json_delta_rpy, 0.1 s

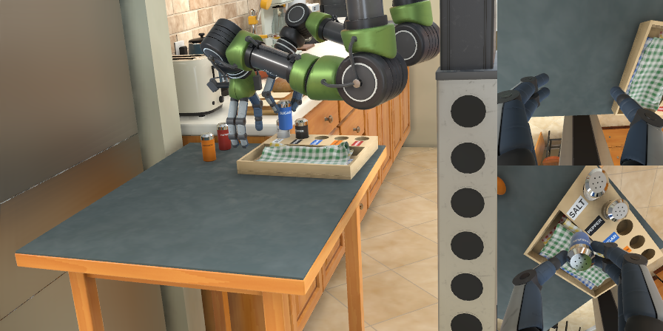R 383 -279 148, 0 0 -100, -72 -70 0, 30, tips 0 -24 145, 12 23 146, -12 22 146. L 360 49 162, 0 -8 -100, -6 -99 8, 92, tips 0 55 146, 12 -53 147, -12 -54 147. Base. Camera -188 1393 525, 37 -88 -29, -93 -36 -9

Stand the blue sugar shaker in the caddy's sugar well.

{"right": {"position": {"x": -12.8, "y": -9.4, "z": -1.0}, "rotation": {"roll": 0.2, "pitch": 0.1, "yaw": 0.3}, "grip": 0.12}}
